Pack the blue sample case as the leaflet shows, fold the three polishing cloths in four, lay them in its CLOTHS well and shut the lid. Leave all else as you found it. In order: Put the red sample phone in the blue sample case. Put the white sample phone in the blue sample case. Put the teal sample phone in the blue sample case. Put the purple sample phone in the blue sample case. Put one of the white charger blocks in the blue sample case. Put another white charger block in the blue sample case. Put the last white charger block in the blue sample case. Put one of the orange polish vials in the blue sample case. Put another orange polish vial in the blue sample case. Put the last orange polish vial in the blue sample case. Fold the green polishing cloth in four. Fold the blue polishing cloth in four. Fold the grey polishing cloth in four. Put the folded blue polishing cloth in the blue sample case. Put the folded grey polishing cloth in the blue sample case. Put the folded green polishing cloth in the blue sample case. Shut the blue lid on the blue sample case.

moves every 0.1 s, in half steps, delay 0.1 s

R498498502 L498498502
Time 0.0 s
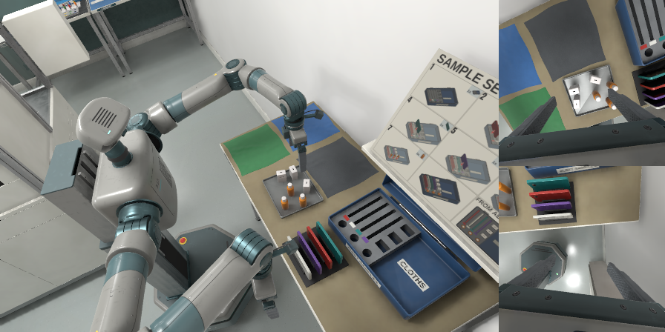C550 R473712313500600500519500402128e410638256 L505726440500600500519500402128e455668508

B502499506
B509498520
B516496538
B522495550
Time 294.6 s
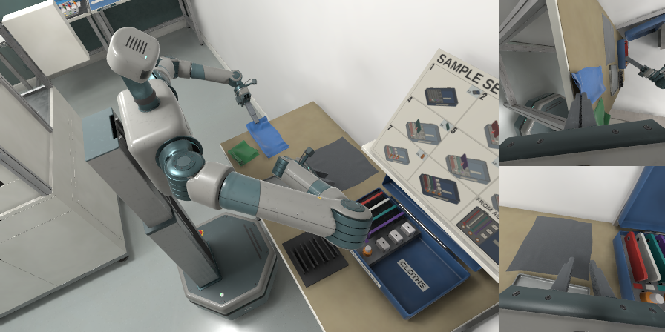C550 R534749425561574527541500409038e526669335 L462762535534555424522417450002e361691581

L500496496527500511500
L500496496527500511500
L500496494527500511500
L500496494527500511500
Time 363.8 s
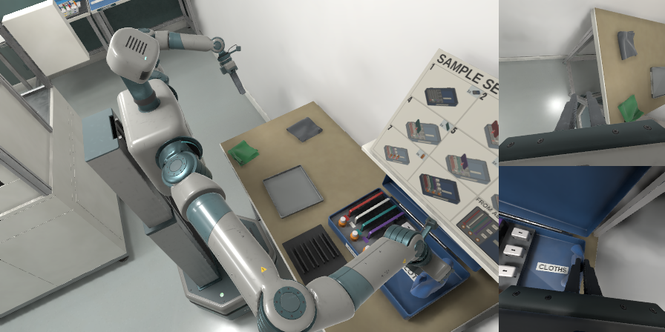C550 R596732324557582499543469415008e487652283 L447741573530590467536457417023e346656585

R500500496
R500504492
R503508486
R505512486
R502518492
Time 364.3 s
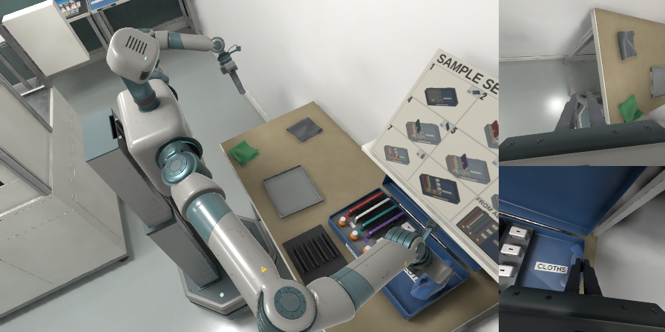C550 R596733322557582499543469415008e487652284 L447741573530590467536457417023e346656585

R496522504
R491524516
R487522525
R482518529
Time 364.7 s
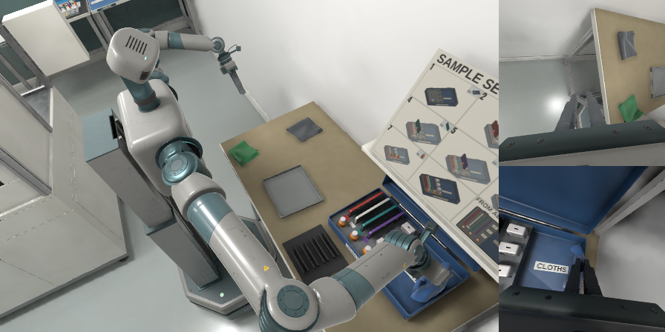C550 R596738323557582499543469415008e488652284 L447741573530590467536457417023e346656585

R480514533
R480512535
R480512535
R482516533
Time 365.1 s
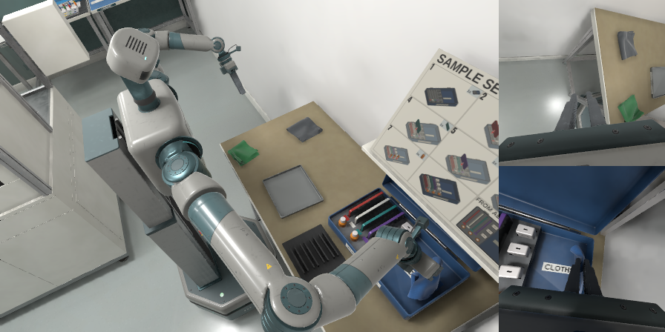C550 R593740329557582499543469415008e489653285 L447741573530590467536457417023e346656585

R482520531
R482524529
R485526527
R485528525
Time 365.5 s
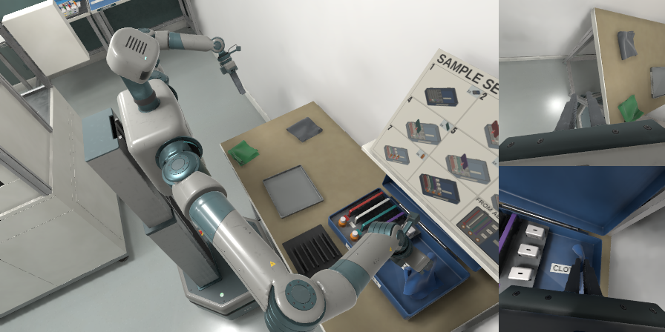C550 R590744334557582499543469415008e491654286 L447741573530590467536457417023e346656585

R487532523
R489532519
R489534517
R489536515
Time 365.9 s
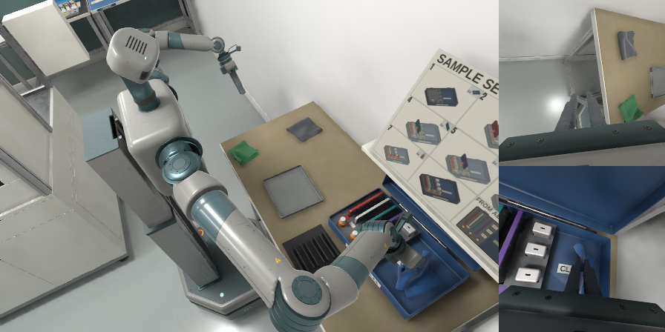C550 R589750338557582499543469415008e493655288 L447741573530590467536457417023e346656585

R491536514
R492534510
R494530508
R496524506e515502513
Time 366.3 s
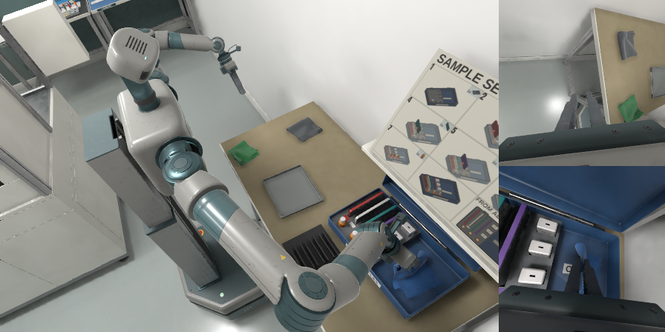C550 R587756340557582499543469415008e496657290 L447741573530590467536457417023e346656585

R496516504
R498508500
hold
hold
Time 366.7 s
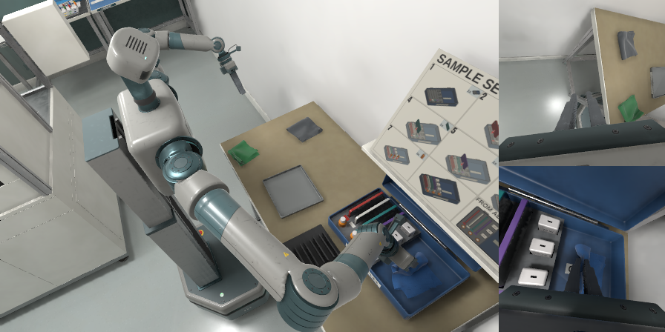C550 R587759341557582499543469415008e498657292 L447741573530590467536457417023e346656585

hold
R498502502500500500510
R496506504500500500516
R496506506
R494502508500500500504
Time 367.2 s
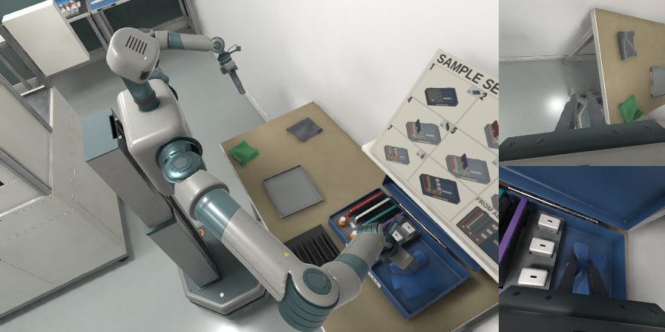C550 R587760341557582499543469415024e498657292 L447741573530590467536457417023e346656585

R491498512
R491496514
R491494518
R491492520
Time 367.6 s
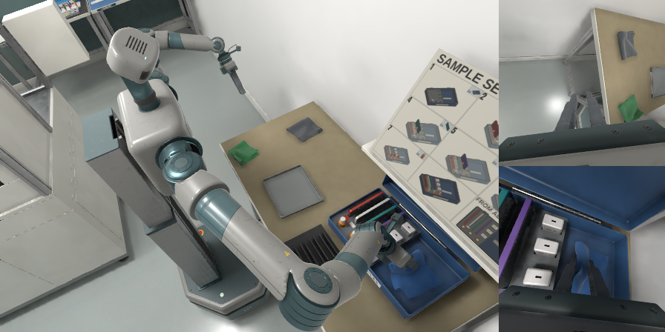C550 R586760343557582499543469415028e498657293 L447741573530590467536457417023e346656585

R489490519
R487486519
R487480517
R489476513
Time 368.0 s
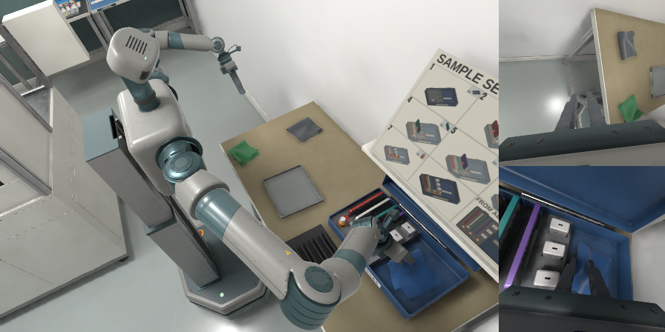C550 R584759346557582499543469415028e499657293 L447741573530590467536457417023e346656585

R492480508
hold
hold
hold
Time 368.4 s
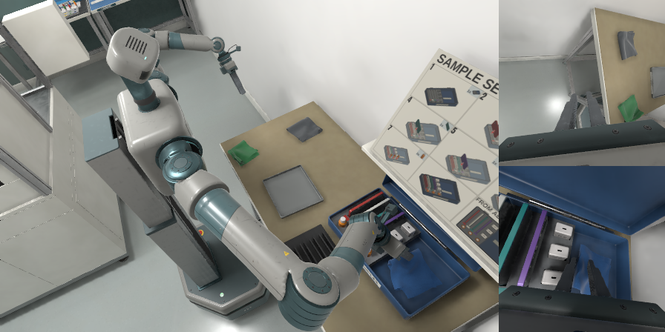C550 R583756348557582499543469415028e498657292 L447741573530589467536457417023e346656585

R496492498502500500500
R494482498504500502500
R490468497506500502500
R488458497510500505500
R484448495512500507500
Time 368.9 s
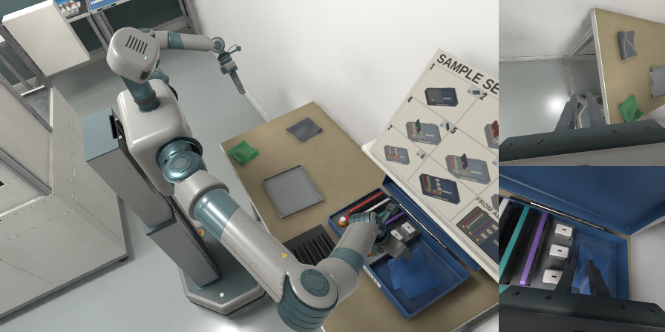C550 R582753348556583501543471415028e495656290 L447741573530589467536457417023e346656585

R480440495514500509500
R478434493515500511500
R478434491515500511500
R478440493515500511500
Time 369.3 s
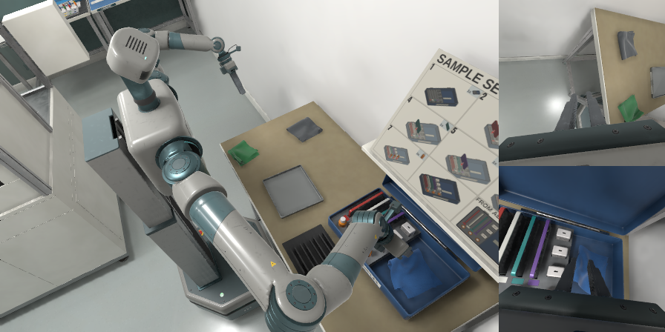C550 R579743347552585507544481413028e488654284 L447741573530589467536457417023e346656585

R480446493513500511500
R484458495510500508500
R488470497506500506500
R492482498504500504500
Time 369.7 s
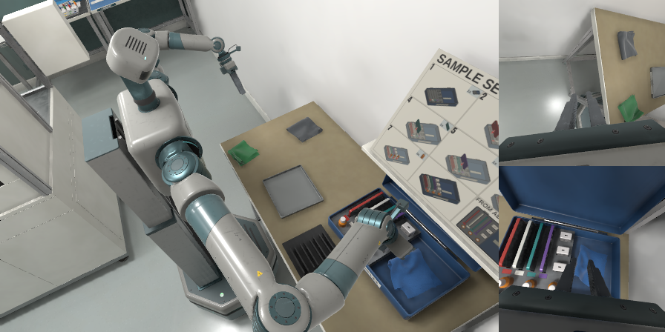C550 R576735346547587513545489411028e484653282 L447741573530589467536457417023e346656585

hold
hold
hold
R498504496500500500497
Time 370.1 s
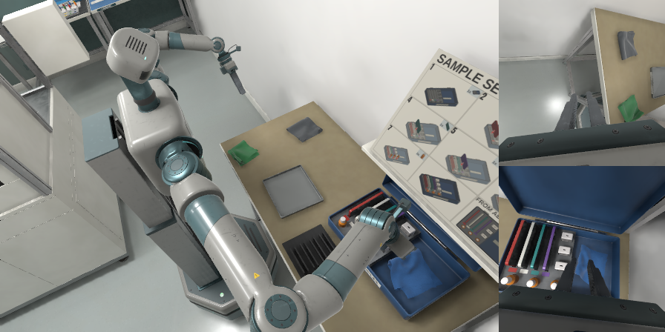C550 R576733346545588515545491411028e483653281 L447741573530590467536457417023e346656585

R499510490500500502493
R497520484502500502500
R497526478504502504494
R496534470504502504500
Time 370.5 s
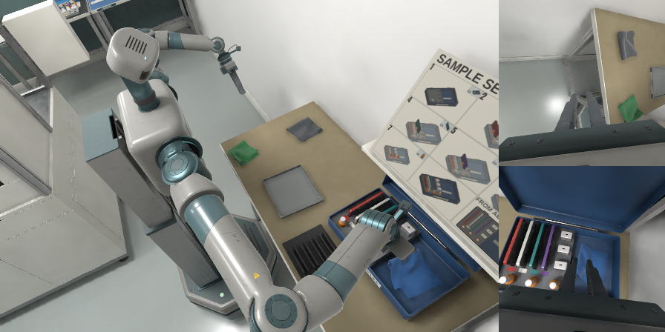C550 R576734345545588515546492411021e483653281 L447741573530589467536457417023e346656585

R496540466504500506494
R494546464504500506500
R496546464504500506492
R494546464504500506500
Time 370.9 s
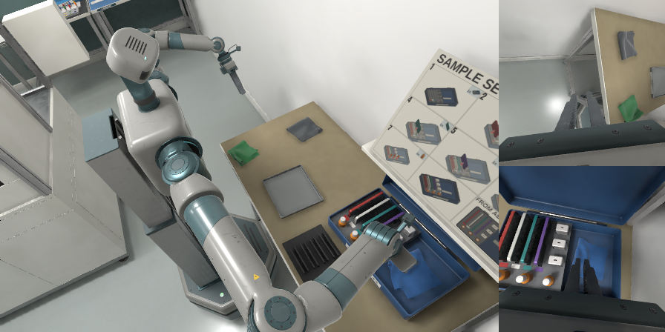C550 R575741340542589517545496411009e482654280 L447741573530590467536457417023e346656585

R496546464504500504500
R494548468504500504500
R494550470
R493552474
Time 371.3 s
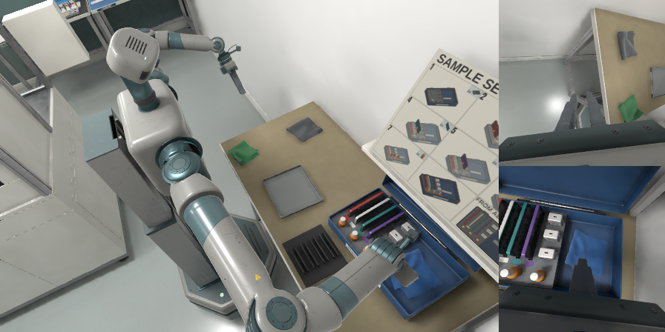C550 R575751333538590519545499411000e482655280 L447741573530590467536457417023e346656585

R495552478
R497548484
R497542490
R496534494
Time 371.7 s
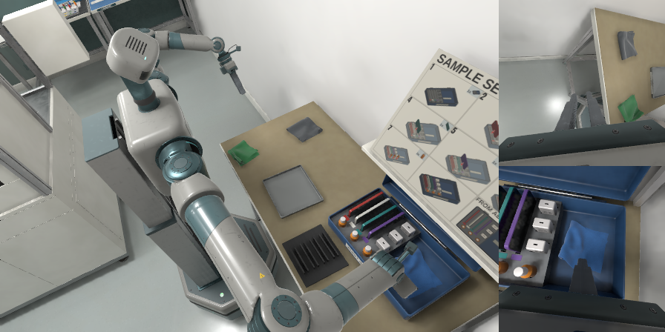C550 R574759330538590519545500411000e483656281 L447741573530590467536457417023e346656585

R498524496
hold
hold
hold
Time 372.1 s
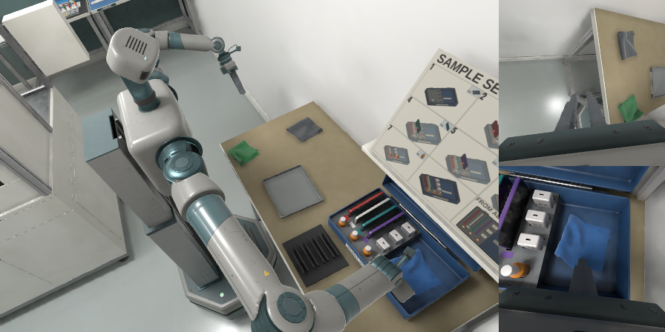C550 R574764329538591519545500411000e485657282 L447741573530590467536457417023e346656585

R498498500
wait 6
R500500498
R504498494
R508498490
R511498489
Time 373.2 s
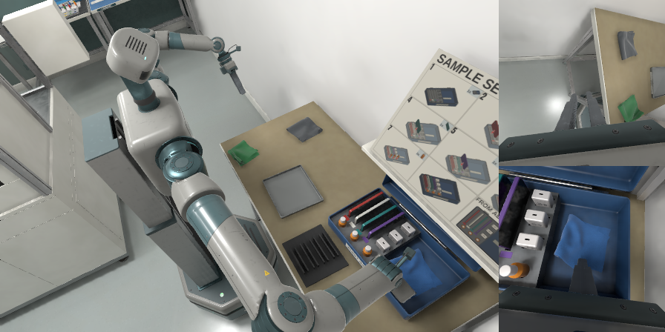C550 R574764329538590519545500411000e485657282 L447741573530590467536457417023e346656585

R513500489
R513498489
R513498489
R511500487
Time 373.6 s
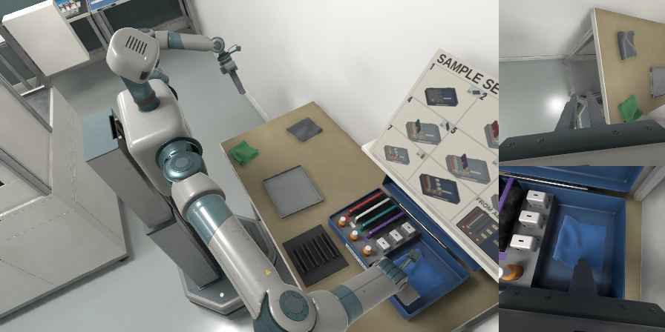C550 R577764327538590519545500411000e486657283 L447741573530590467536457417023e346656585

R511500487
R511500487
R513498489
R513498487
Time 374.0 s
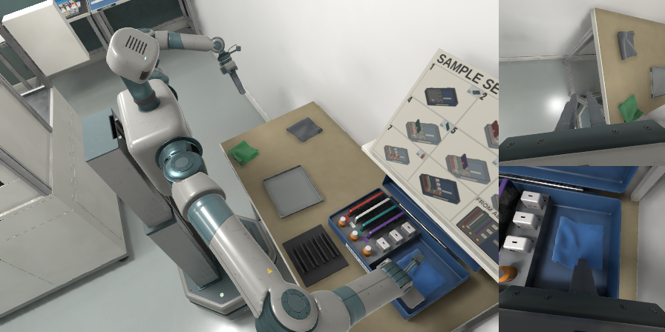C550 R579764325538590519545500411000e487657284 L447741573530589467536457417023e346656585

R513500489
R513500487
R511498489
hold
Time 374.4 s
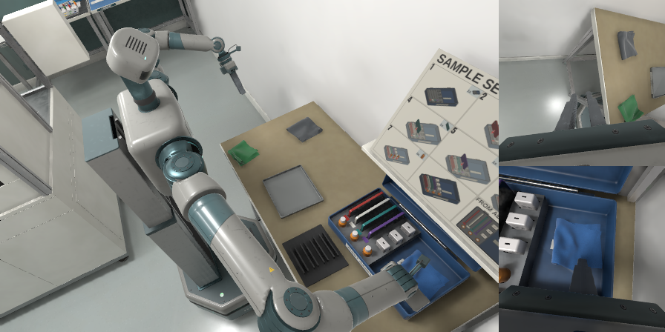C550 R581764323538590519545500411000e488658284 L447741573530590467536457417023e346656585

hold
hold
hold
R498490500
R500480500
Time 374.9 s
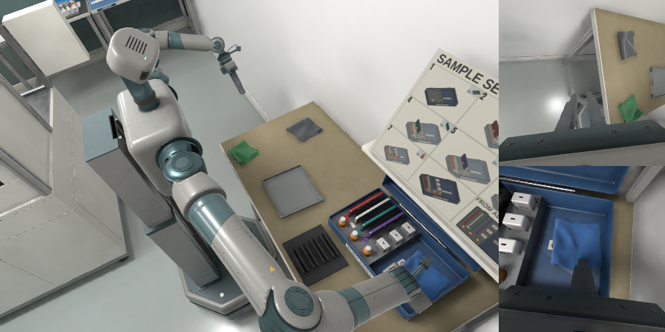C550 R582764322538590519545500411000e488658285 L447741573530590467536457417023e346656585

R500464502
R498450506500500500510
R491438516500500500507
R489432527502500500510
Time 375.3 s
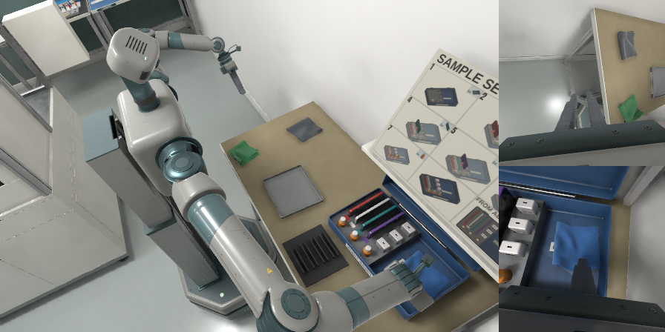C550 R582759322538590519545500411000e487657283 L447741573530590467536457417023e346656585

R486430539
R486430545502500498506
R486430547
R486430547500500496504
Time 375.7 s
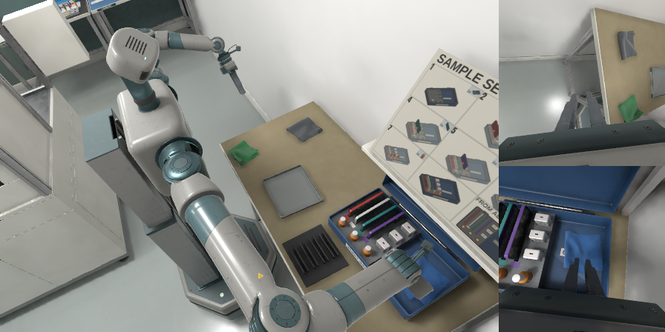C550 R580748328538590520545500411015e483655281 L447741573530590467536457417023e346656585

R488436543
R488444535502500498500
R491456528
R493468520
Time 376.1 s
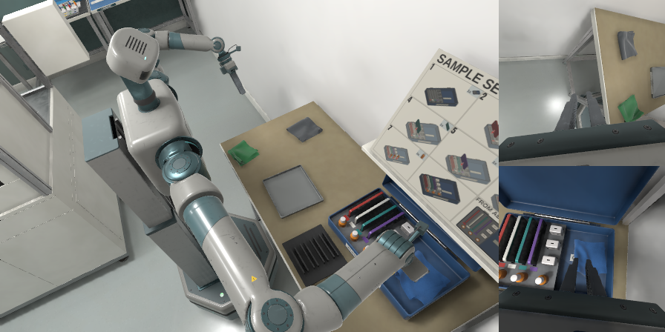C550 R578737335540589520545499411019e481654280 L447741573530590467536457417023e346656585

R493482512
R498490506
hold
hold
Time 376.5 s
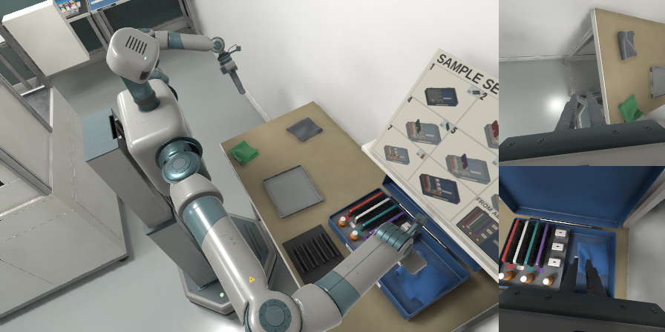C550 R577733338540589520545500411019e480654279 L447741573530590467536457417023e346656585

R498498500
hold
R494498506500500498503
R487498515
R478498533
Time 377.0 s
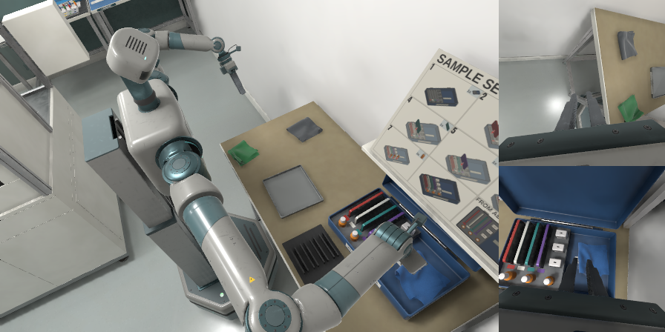C550 R577733339540589521545500411022e480654279 L447741573530590467536457417023e346656585

R469498553500500500500
R458498572500500500505
R447498587
R441498597500500500504
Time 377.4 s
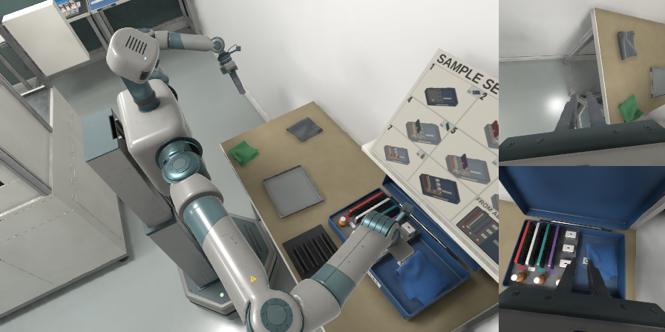C550 R572733348541589520545500411027e481654280 L447741573530590467536457417023e346656585

R439498603
R439498605500500500503e545494528 Le502502498
R439500605e550492535
R439498605502500502503e556492539
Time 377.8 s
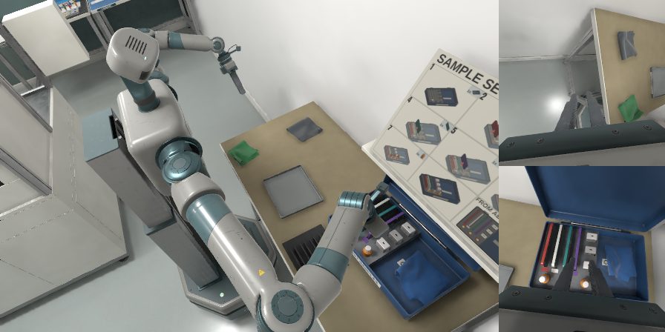C550 R562733366541589520545499411034e486654283 L447741573530590467536457417023e346656585

R439498603e560496545
R439498603502500502504e565498553
R439498603500498500500e571500564
R439500605e576500572
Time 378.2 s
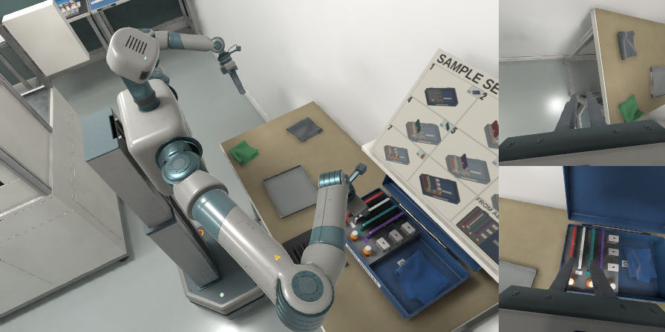C550 R551733384540589520544500410041e496653290 L447741573530590467536457417023e346656585

R443500605
R446502607
R450504610
R452508610500498502500e582506614
